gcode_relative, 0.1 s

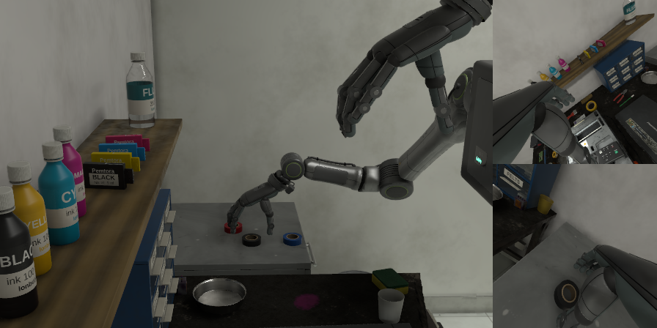R 664 -493 50, 7 0 -100, 100 4 7, 100, tips 18 -3 148, 25 115 150, 5 114 149, -15 116 145, -32 113 127. L 449 407 624, 0 0 -100, -100 0 0, 114, tips 18 13 147, 25 -124 148, 5 -124 149, -15 -125 145, -33 -123 122. Camera 635 1172 811, 3 -95 -31, -100 -3 0

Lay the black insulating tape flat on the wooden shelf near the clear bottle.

T1 G91 G1 X-0.1 Y-0.1 Z-6.8 A0.0 B0.0 C0.0 S95.7
T1 M100 (thumb) 0.0 5.0 0.0
T1 M100 (index) 0.0 -1.5 -0.5
T1 M100 (middle) 0.0 -2.9 0.0
T1 M100 (ring) 0.0 -3.5 0.0
T1 M100 (little) 0.1 -7.2 3.5
